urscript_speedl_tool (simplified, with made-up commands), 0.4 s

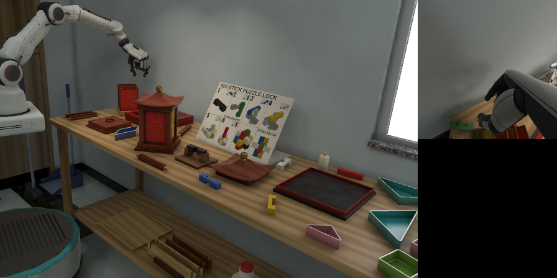R -395 377 2226, -1 98 19, 100 2 -4, 22, tips 22 35 176, 22 96 178, 9 61 104, -14 58 93, -30 55 84. Base. Camera 585, 2 33 94, 100 -5 0

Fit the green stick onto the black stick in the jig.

speedl(in_tool([0.101, -0.098, 0.110, -0.02, -0.08, -0.57]), a=5)
rq_move(205)
set_thumb([0.000, -0.009, 0.002])
set_index([-0.002, 0.013, 0.003])
set_middle([0.001, -0.001, 0.004])
set_ring([0.000, 0.000, 0.003])
set_little([0.000, 0.000, 0.002])
set_base([0.000, 0.000, 0.000])
